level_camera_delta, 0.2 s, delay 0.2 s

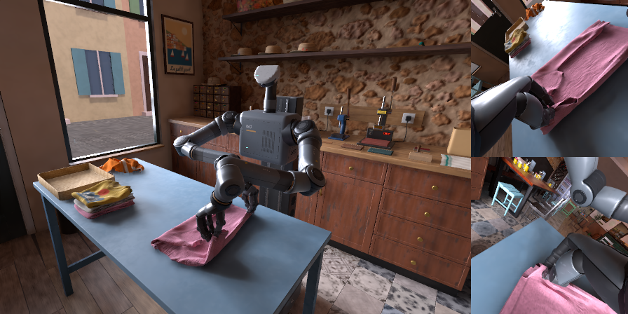R 80 517 926, 14 98 -11, 81 -18 -56, 0, tips 16 35 124, 24 51 125, 6 51 126, -13 48 121. L -56 476 678, 13 99 -11, 80 -17 -58, 0, tips 17 -44 120, 25 -58 125, 6 -57 124, -13 -52 121. Base. Camera 562, 1 30 95, 100 -2 0

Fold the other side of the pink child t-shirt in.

R495501502495500493500t506537482i498477489m500486493r500501500 L467497522496500493500t504476488i498520491m500509496r500500500 B500500500
